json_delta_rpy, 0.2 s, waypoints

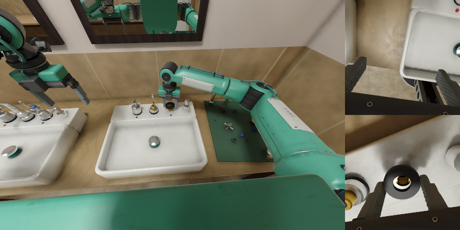R 603 -28 146, 0 0 -100, -17 -99 0, 55. L 446 333 351, 0 0 -100, 0 -100 0, 110. Base. Camera 132 -4 628, 63 -5 -77, -8 -100 0

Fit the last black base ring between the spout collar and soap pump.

{"right": {"position": {"x": -1.0, "y": 0.1, "z": -3.6}, "grip": 0.41}, "left": {"position": {"x": -0.1, "y": 0.2, "z": 0.0}, "rotation": {"roll": 0.1, "pitch": 0.0, "yaw": 0.0}}, "base": {"forward": 0.1, "left": 0.1, "turn_left": 0.0}}
